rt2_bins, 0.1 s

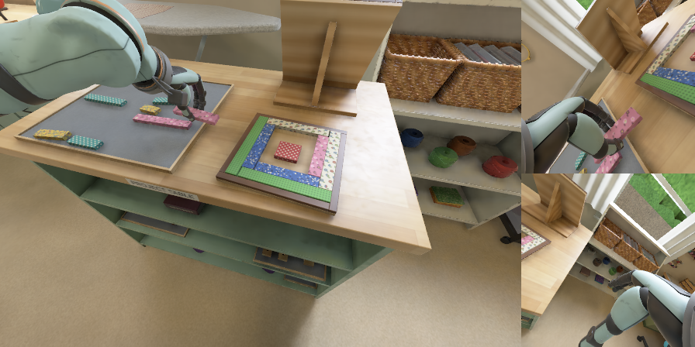R 405 -334 985, -1 10 -99, 82 -56 -7, 81, tips 13 -10 103, 18 89 104, 3 90 105. L 697 138 851, 16 3 -99, -93 33 -14, 20, tips 13 -22 104, 17 -55 105, 3 -55 105. Base. Camera 327 -1 1089, 64 0 -77, 0 -100 0

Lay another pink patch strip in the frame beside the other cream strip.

0 128 128 128 128 128 128 0 128 128 128 128 128 128 128 128 128 128 108 127 128 126 127 239 128 128 128 128 128 128 128 128 128 128 128 128
